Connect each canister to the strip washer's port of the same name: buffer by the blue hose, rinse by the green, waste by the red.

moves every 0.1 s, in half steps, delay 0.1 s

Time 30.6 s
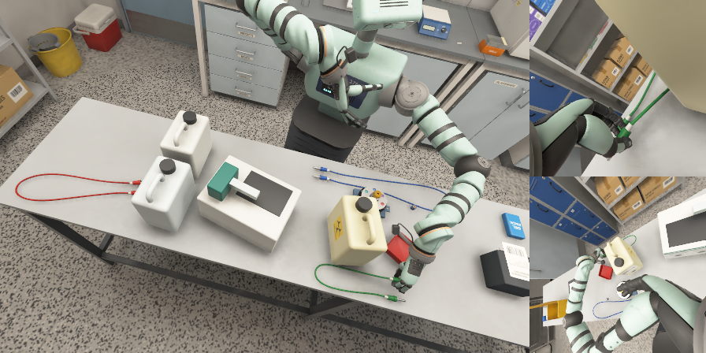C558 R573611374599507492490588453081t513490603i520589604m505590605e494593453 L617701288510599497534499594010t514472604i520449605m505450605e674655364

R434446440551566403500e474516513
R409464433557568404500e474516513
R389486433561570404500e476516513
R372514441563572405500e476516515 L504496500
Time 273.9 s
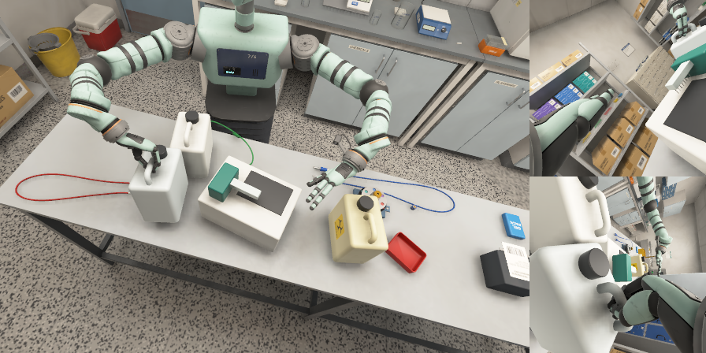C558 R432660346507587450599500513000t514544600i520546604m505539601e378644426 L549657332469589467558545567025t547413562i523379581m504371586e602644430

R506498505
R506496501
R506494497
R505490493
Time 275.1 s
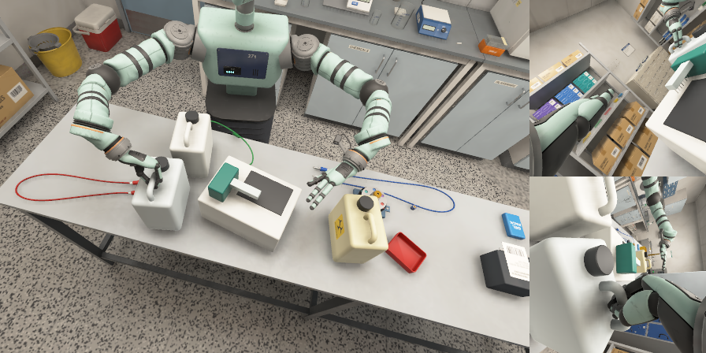C558 R434666337507587451599500514000t515545600i520547604m505540601e385647420 L549657333469589467558545567025t547413562i523379581m504371586e602644430

R499496506t504525482i496482492m499489493
Rt501509495i499494498m499496498
Rt500499500i500501500m501500500
Rt500499500i500502500m500501499
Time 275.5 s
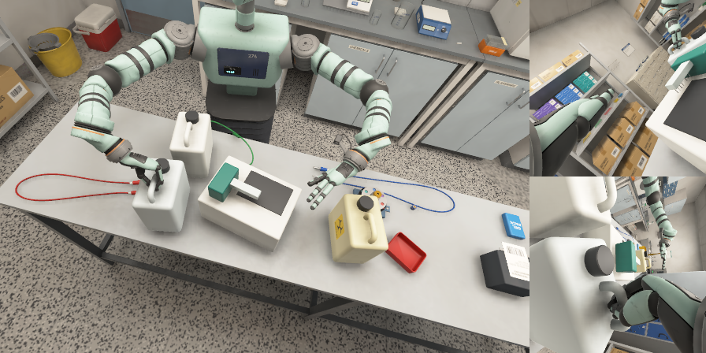C558 R435666336507587450599500514000t514544600i520547604m505540602e386647419 L549657333469589467558545567025t547413562i523379581m504371586e602644430

Rt500499500i500502500m500501499
Rt500498500i500501500m500501499
Rt500492501i500503500m500504499
Rt499481503i500510500m500511499
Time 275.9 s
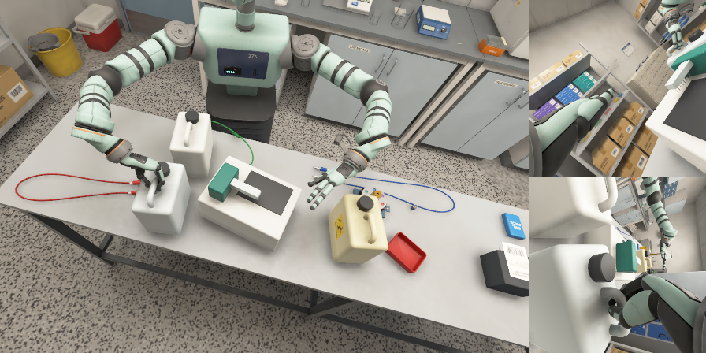C558 R435666336507587450599500514000t515541601i520552605m505547605e386647419 L549657333469589467558545567025t547413562i523379581m504371586e602644429

Rt498470502i500517499m500518498
Rt498477502i499520499m499519498
Rt499487501i499509500m499514499
Ri500499500m500503501
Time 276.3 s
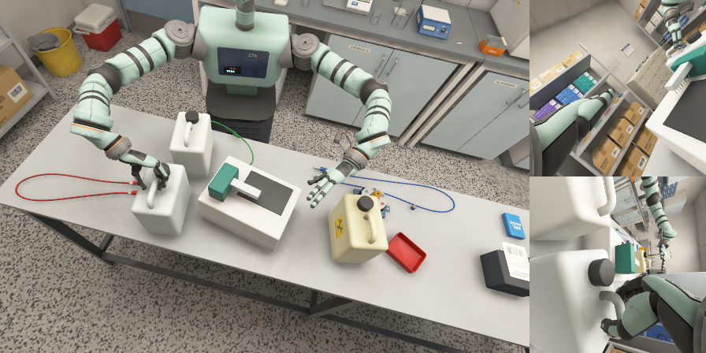C558 R434665338507586450599500514038t513516604i520568605m506565604e386647419 L549656334469589467558546567025t547413562i523379581m504371586e602644429

R500500500i500494501m500497502
hold
hold
hold
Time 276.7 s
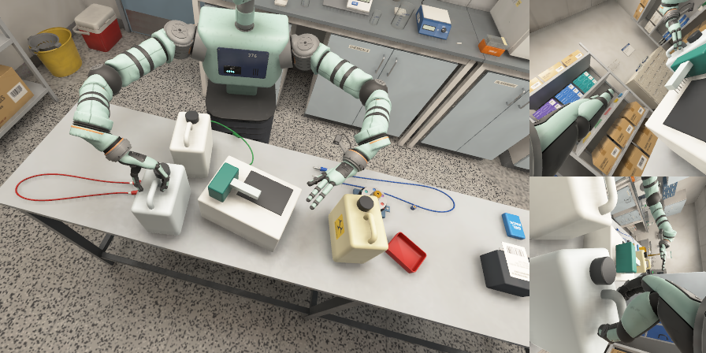C558 R434666337507587451599500514043t513512604i520567605m505568605e386647419 L549657333469589467558545567025t547413562i523379581m504371586e602644429

hold
hold
hold
R502496502
R504496502
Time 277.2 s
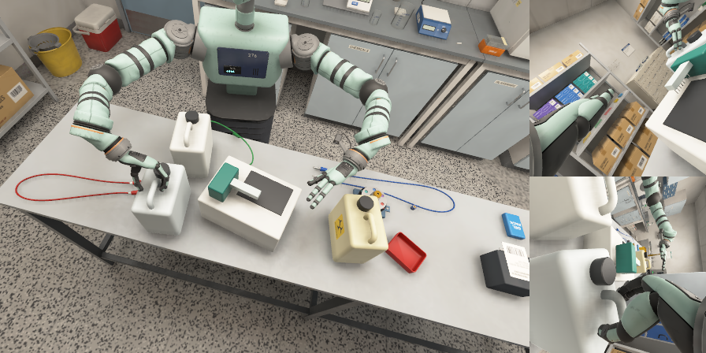C558 R434666337507587451599500514042t513512604i520566606m505567605e386647419 L549657333469589467558545567025t547413562i523379581m504371586e602644429

hold
hold
hold
R498496496498512500500e500492498
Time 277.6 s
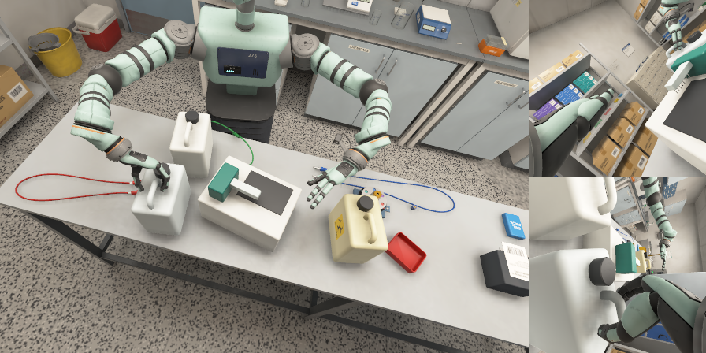C558 R435666337507587450599500514042t513512604i520566606m505567605e386647419 L549657333469589467558545567025t547413562i523379581m504371586e602644429

R497498488498526500500t500502500i500497500m500497500
R496498485500530500500t500506499i500497499m500497499
R497498488500528500500t501522495i499489498m500489497
R499498494500516500500t500503500i500498500m500498500
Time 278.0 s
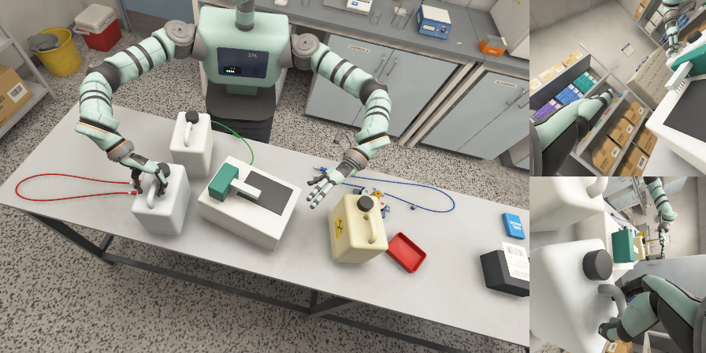C558 R434666334498586450600500496036t513516604i520563605m505564605e385646420 L549657333469589467558545567025t547413562i523379581m504371586e602644429

Rt500496501i501502501m500501501
hold
Rt500500501i500498500m500498501
Rt500504500i500494500m500495500
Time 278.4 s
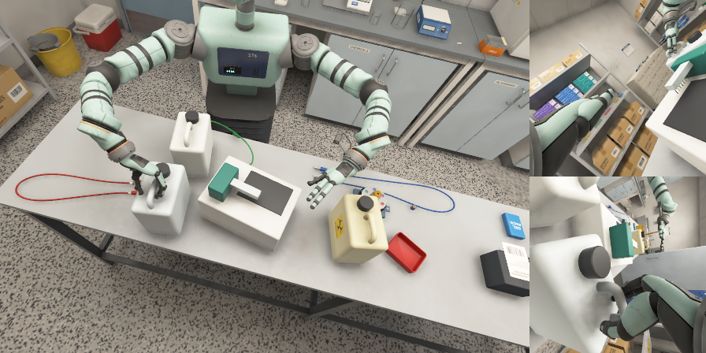C558 R434666333496586450600500492034t513517604i520563606m505563605e385645420 L549657333469589467558545567025t547413562i523379581m504371586e602644429

Rt500505500i500494500m500495500
Rt500505500i500494500m500494500
Ri500494500m500495500
Rt500504500i500494500m500499500
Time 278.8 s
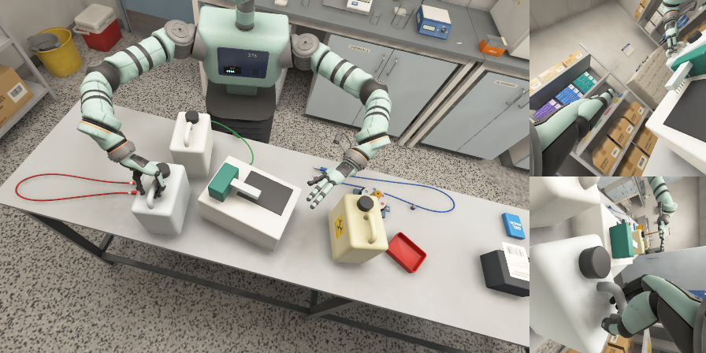C558 R434666333496586450600500492022t513522604i520556606m505557606e385645420 L549657333469589467558545567025t547413562i523379581m504371586e602644429

Rt499504500i500494500
Rt499504500i500499499
Rt500504500
Rt500504500
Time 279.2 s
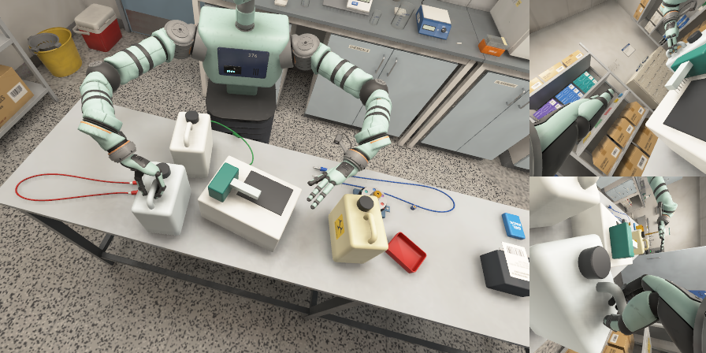C558 R434666333496586450600500492016t513527605i520553606m505557606e385645420 L549657333469589467558546567025t547413562i523379581m504371586e602644429

Rt500505500
R498496504i499500500
Rt500505500
Rt500504500
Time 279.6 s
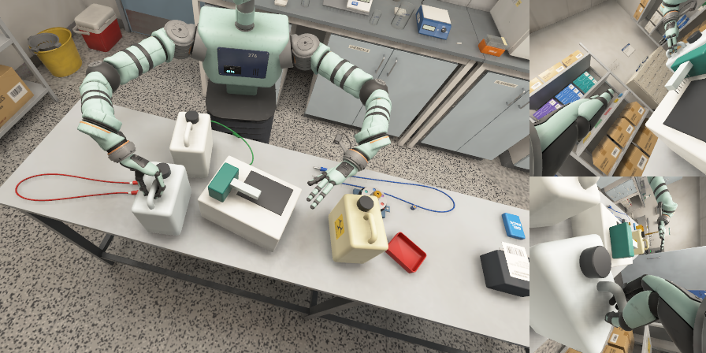C558 R434666333496586450600500492012t513532605i520554605m505558606e385645420 L549657333469589467558545567025t547413562i523379581m504371586e602644429

Rt500505500i500499500
Rt500504498i500497499m500496498
Rt502518491i499489497m500489496
Rt505532478i497481492m499481491
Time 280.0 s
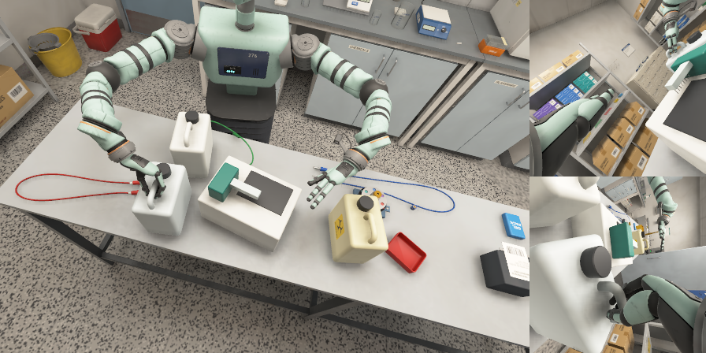C558 R434666333496586450600500492006t513537604i520554605m505557605e385645420 L549657333469589467558545567025t547413562i523379581m504371586e602644429

Rt507536470i496476489m499477488
Rt506529475i497478489
Rt506526478
Ri496479490m501485492
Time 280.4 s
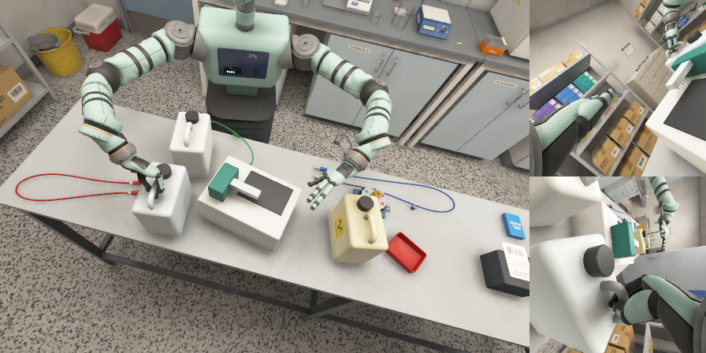C558 R434667333496587450600500492000t513549598i520549603m503548602e385646420 L549657333469589467558545567025t547413562i523379581m504371586e602644429

hold
hold
hold
Rt507526477
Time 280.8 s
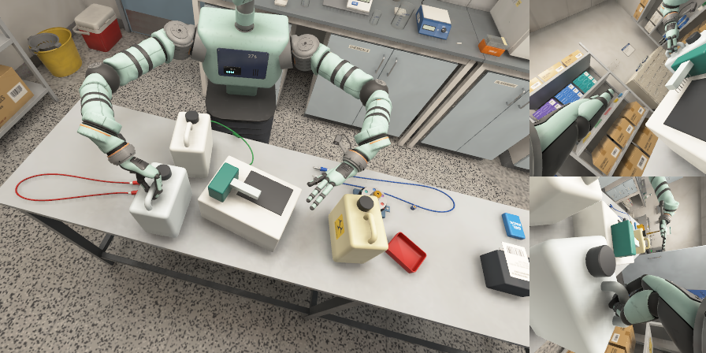C558 R433668332495587450600500492000t513549598i519548603m502547602e385646420 L549657332469589467558545567025t547413562i523379581m504371586e602644429

hold
R501486512
R502480520498500498500
R503474529
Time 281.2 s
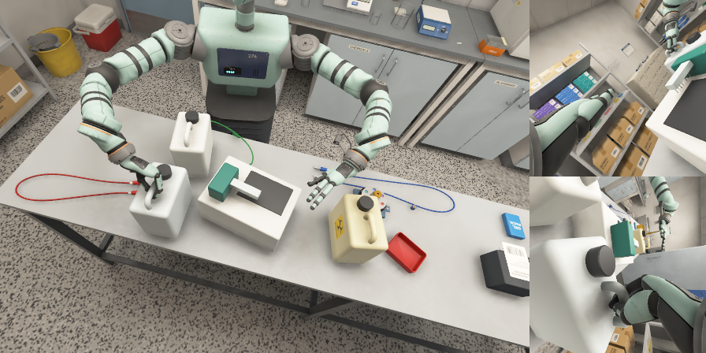C558 R434667333495587450600500491000t512549598i519548603m502546602e385646420 L549657333469589467558545567025t547413562i523379581m504371586e602644430

R502472532
R500472534 L499494508
R501472530
R501470526t506526478i497479490m502488493
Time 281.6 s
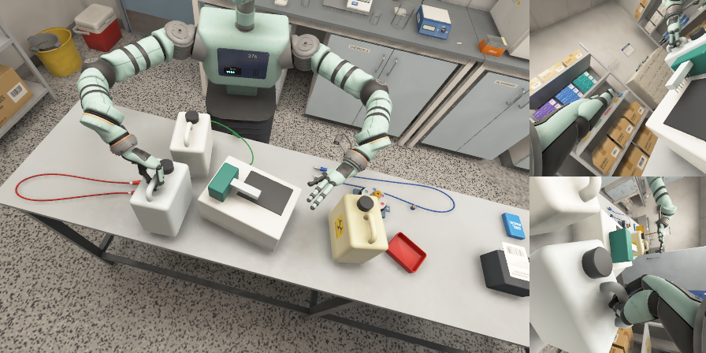C558 R434664337495586450600501491000t513549598i519548603m502545601e382644423 L549657333469589467558545567025t547413562i523379581m504371586e602644430

R499468524500496498500
R499468524500492498500
R499468524498482496500t507528476i497479490m500488492
R497472524498474496500
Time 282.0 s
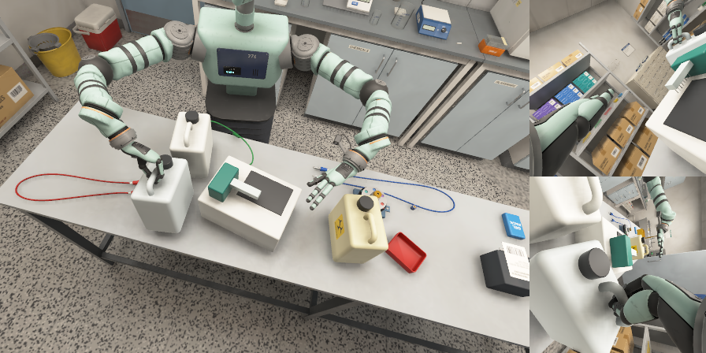C558 R434662341497586450600501496000t514549598i519549604m505544601e380643424 L549657332469589467558545567025t547413562i523379581m504371586e602644430

R496476522500472496500
R498480520502476498500
R498488516500486498500
R501494512500494498500
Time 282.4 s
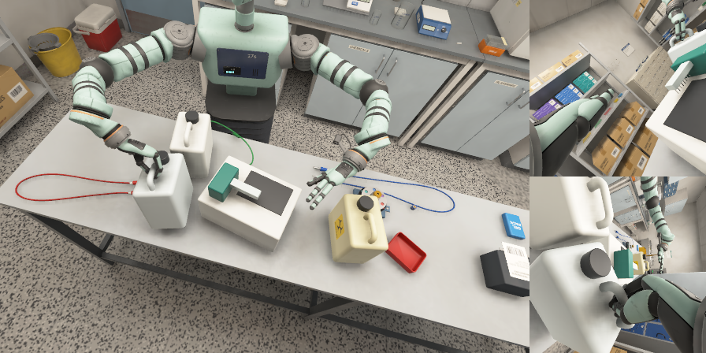C558 R433662343507586449599500514000t514549598i519549604m504543600e380644424 L549657333469589467558545567025t547413562i523379581m504371586e602644430

R499500508
R497504506
R496508502
R494510497
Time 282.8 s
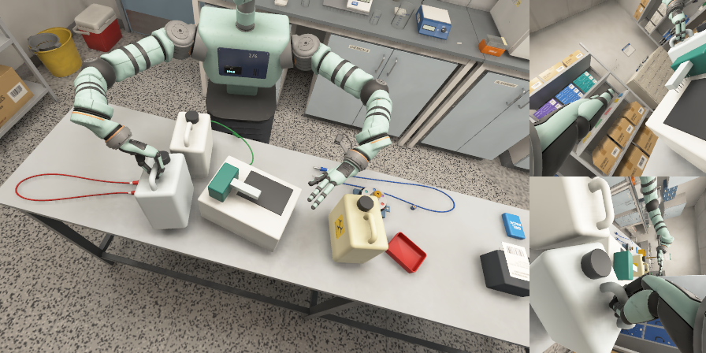C558 R434662343508586449599500515000t513549598i518549603m504543600e381645424 L549657333469589467558546567025t547413562i523379581m504371586e602644430

R495512493
R493516493
R493516493
R493518493
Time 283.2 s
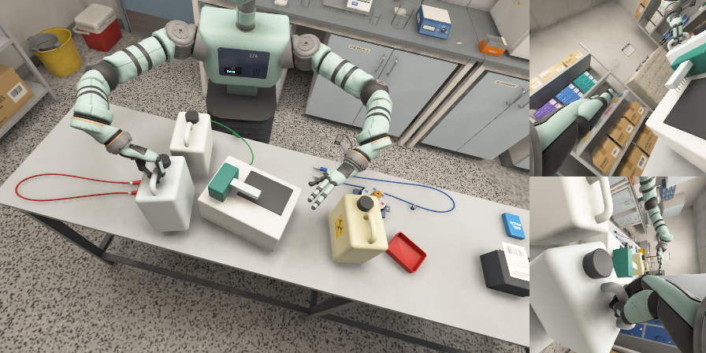C558 R435663340509586450599499515000t512549598i518549603m504543600e383646421 L550657333469589467558546567025t547413562i523379581m504371586e602644429

R491518493
R491520493
R490518497
R490516503
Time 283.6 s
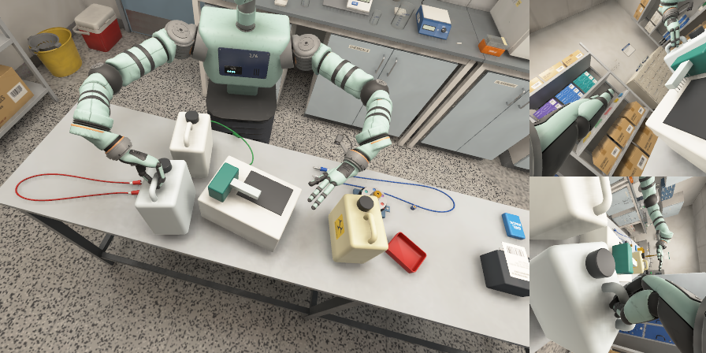C558 R436664336509586450599498515000t512549598i518548603m504542600e386646419 L550657333469589467558546567025t547413562i523379581m504371586e602644429

R489516507m500490494
hold
Rm500490494
Rm499491495
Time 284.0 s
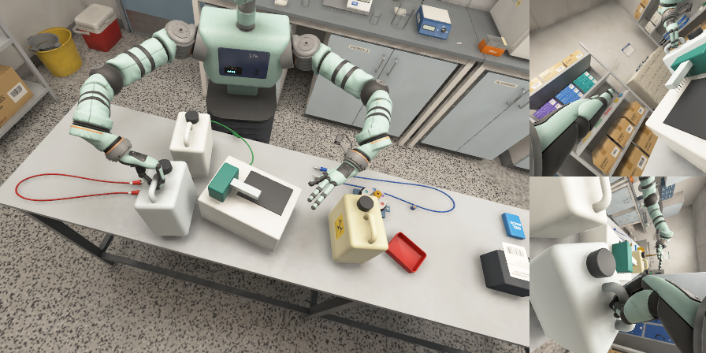C558 R436664336509586450599498515000t514548599i518548603m505541599e387646418 L550657333469589467558546567025t547413562i523379581m504371586e602644429

R489518511t507528475m499492496
R491514511
R495510511
R498506514
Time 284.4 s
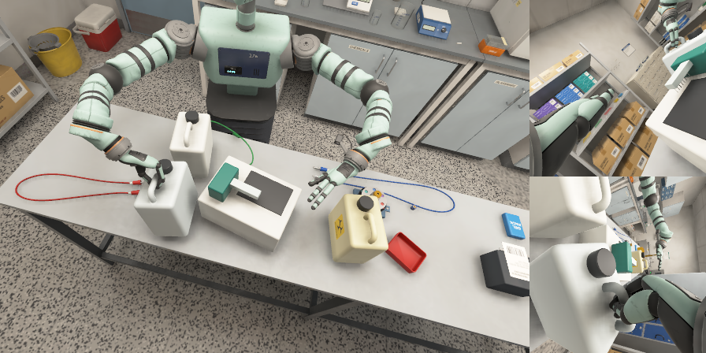C558 R436663336509586449599498515000t513548598i518548603m505541599e387646419 L549657333469589467558545567025t547413562i523379581m504371586e602644429

R500500514
R502494514
R504488515
R504482515
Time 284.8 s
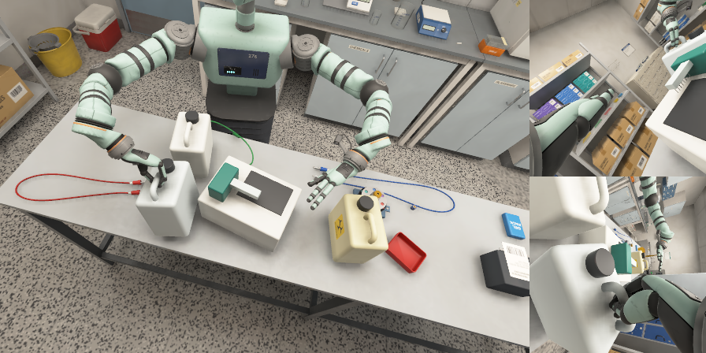C558 R437662337508586449599499515000t514548599i518548603m505541599e387645418 L549657333469589467558545567025t547413562i523379581m504371586e602644429

R504476515
R504470517i497479490
R506466517t506529475m499491495
R508462517
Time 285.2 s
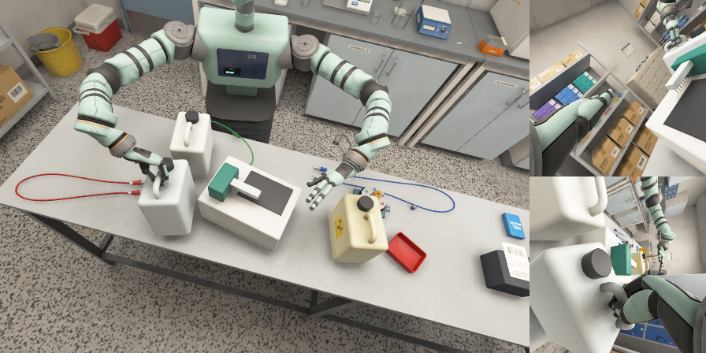C558 R438661337507586449599501515000t515548599i520548603m505541599e387645419 L548657332469589467558545567025t547413562i523379581m504371586e602644430

R508464517
R508468515e509482495
R508458515
R504462515
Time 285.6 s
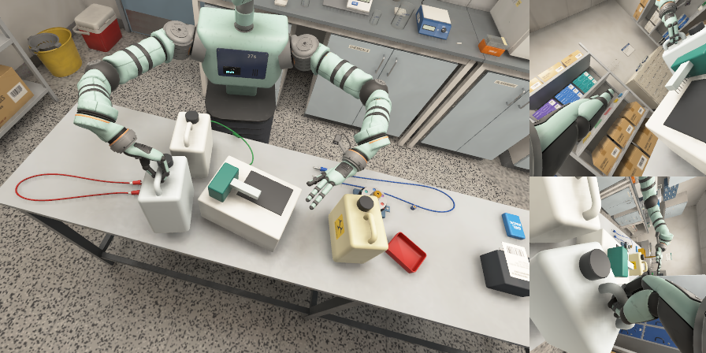C558 R439658338507586449599501515000t514548599i520548603m505542600e387642419 L549657333469589467558545567025t547413562i523379581m504371586e602644430

hold
hold
hold
hold
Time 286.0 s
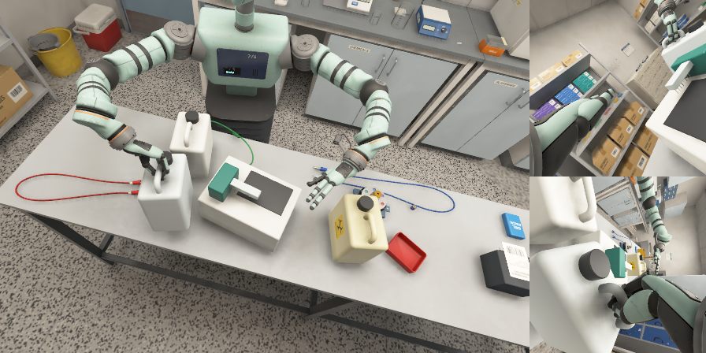C558 R439656339507586449599501516000t514548599i520547603m505542600e387641419 L549657333469589467558545567025t547413562i523379581m504371586e602644430

R503480510504500496500
R501480512
R498482514
R494482515
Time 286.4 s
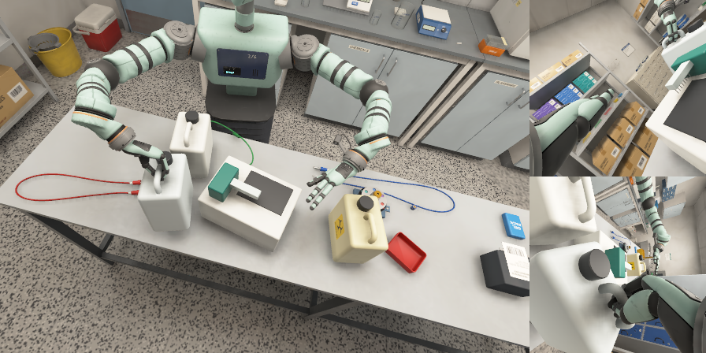C558 R439656339508586450599500516000t514548599i520547603m505542600e387641419 L549657332469589467558545567025t547413562i523379581m504371586e602644430

R492482515
R490484515
R490486517
R490484517
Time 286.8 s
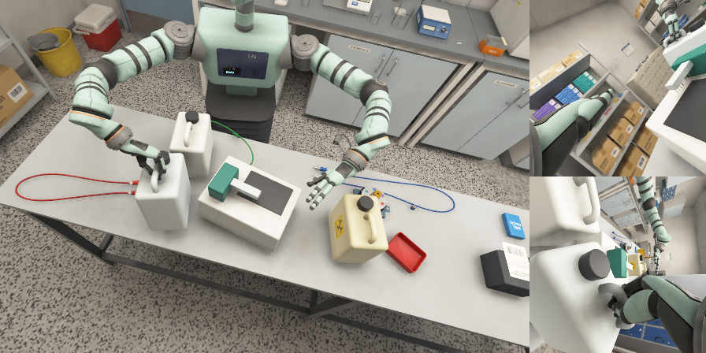C558 R437657340508586450599500516000t514548599i520547603m505542600e385642420 L549657333469589467558545567025t547413562i523379581m504371586e602644430

R488482517
R488484517
R488486517
R490486517
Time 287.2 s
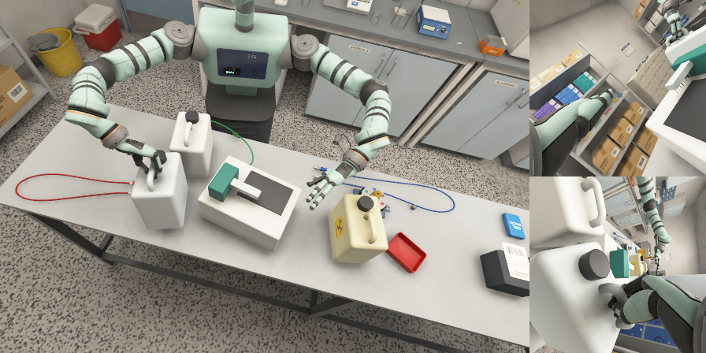C558 R434658341508586450599500516000t514548599i520547603m505542600e383642422 L549657333469589467558545567025t547413562i523379581m504371586e602644430

R492484517
R492482515
R494482513
R496480514
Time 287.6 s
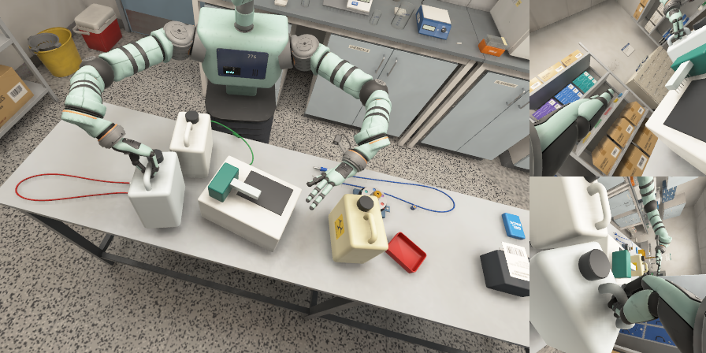C558 R431659342508586450599500516000t514548599i520547603m505542600e381643423 L548657333469589467558545567025t547413562i523379581m504371586e602644430

hold
R503480512
R503480512
hold
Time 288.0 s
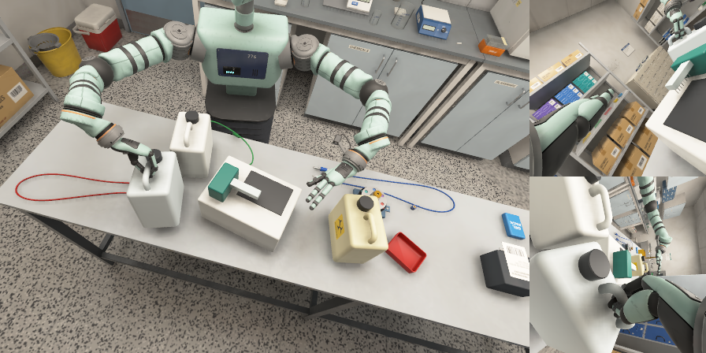C558 R430660342508586450599500516000t514548599i520547603m505542600e381643424 L548657333469589467558545567025t547413562i523379581m504371586e602644430

hold
hold
hold
R504476515
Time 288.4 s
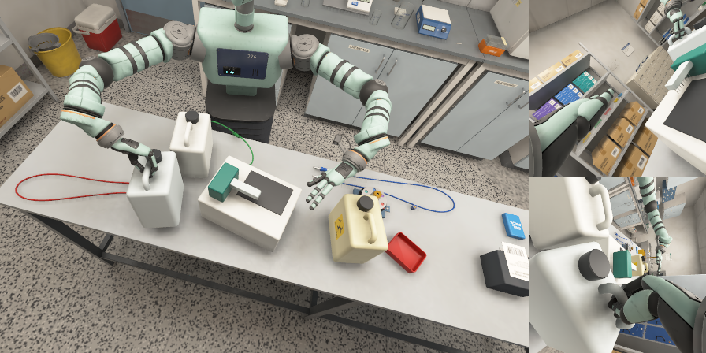C558 R430660342508586450599500516000t514548599i520547603m505542600e381643424 L548657332469589467558545567025t547413562i523379581m504371586e602644430

R506476517
R506476515
hold
hold
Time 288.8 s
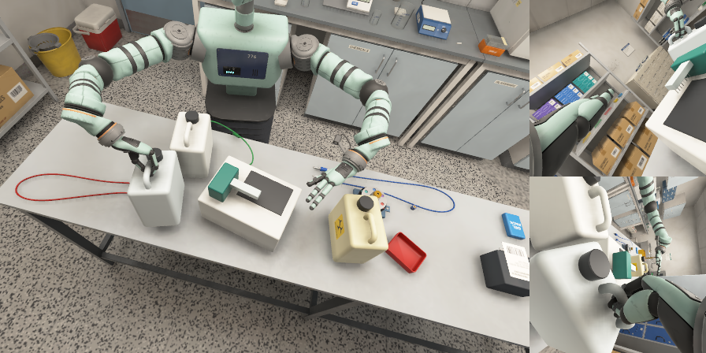C558 R431659343508586450599500516000t514548599i520547603m505542600e380643424 L548657333469589467558545567025t547413562i523379581m504371586e602644430

hold
R501482510
R499486510
R497488510
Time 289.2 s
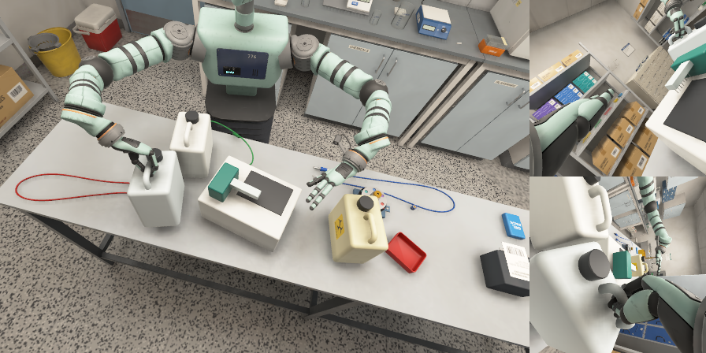C558 R431660343508586450599500516000t514548599i520547603m505542600e380643424 L548657332469589467558545567025t547413562i523379581m504371586e602644430

R495488507
R497490506
R502492504
R504490500
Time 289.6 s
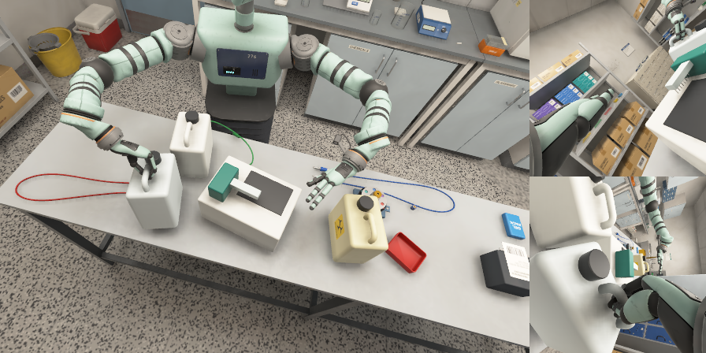C558 R429662342508586450599500516000t514548599i520547603m505542600e380644424 L548657333469589467558545567025t547413562i523379581m504371586e602644430

R505488494
R505488491
R507488489
R505488489
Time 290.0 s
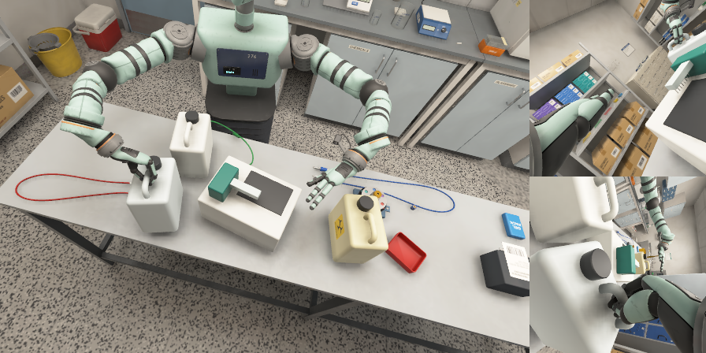C558 R430664338508587451599499515000t514548599i520547603m505542600e383645421 L549657333469589467558545567025t547413562i523379581m504371586e602644430

R505488491
R504486496500500498500
R504484502
R503482506
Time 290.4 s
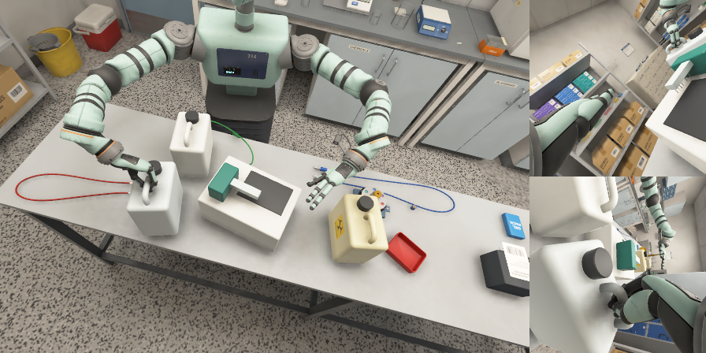C558 R431665334508587451599499515000t514548599i520547603m505542601e387646418 L549657332469589467558545567025t547413562i523379581m504371586e602644430

R503496506496500500500t504523482i496486494m500492495
Rt501509495i499495498m500497498
R499492508t501499500i501501500m501500500
Rt503498501m502500500
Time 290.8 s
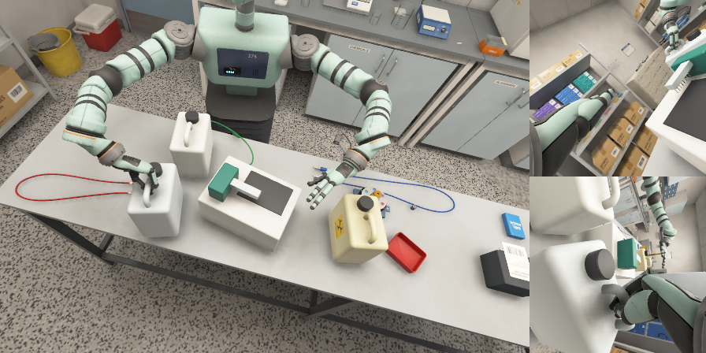C558 R431666334507586450599500515000t512548599i518547603m503543601e388646418 L549657333469589467558545567025t547413562i523379581m504371586e602644430

Rt501498500i501502500m501501499
Rt500497501i501502501m500502500
Rt500490502i501506501m500506500
Rt499476505i501517503m500517503
